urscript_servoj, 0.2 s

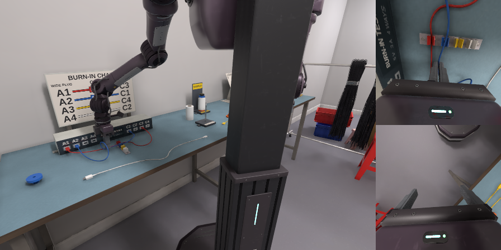R joints -6 -5 36 99 -3 -91 -9, 348 -423 895, 0 0 -100, 42 91 0, 110. L joints 53 1 110 65 57 -26 -36, 330 505 805, 0 0 -100, -87 -49 0, 3. Torso joints 916. Base. Camera -533 278 1230, 91 -18 -37, -20 -98 -1
servoj([-0.1066, -0.0831, 0.6359, 1.7275, -0.0597, -1.5932, -0.1503]) # right
rq_move(0) # right
servoj([0.9202, 0.0239, 1.9201, 1.1404, 0.9909, -0.4585, -0.6297]) # left
rq_move(249) # left
set_torso([0.916])
set_base([0.000, 0.000, 0.0000])

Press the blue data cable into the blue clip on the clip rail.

servoj([0.9014, 0.0316, 1.9330, 1.1134, 0.9637, -0.4587, -0.6115]) # left
rq_move(255) # left
